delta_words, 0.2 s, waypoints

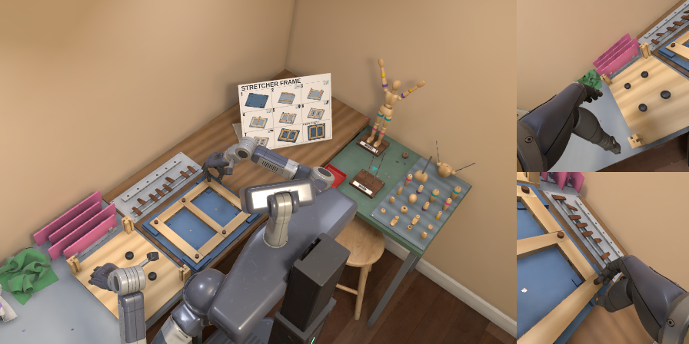R -46 1530 1278, -2 100 0, -95 -2 32, 22, tips 15 27 124, 23 63 124, 6 66 125, -10 41 66, -21 40 59. L -304 1368 697, 0 100 0, 76 0 -64, 96, tips 15 12 123, 21 -106 124, 4 -106 125, -13 -107 122, -28 -104 102. Base. Camera 1571, 7 76 65, 100 -9 0

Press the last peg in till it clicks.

R right 2 down 10 tipright 1 open 3t500500500i501509502m500500500r500500500l500500500 L away 1 tipaway 0 B500500500
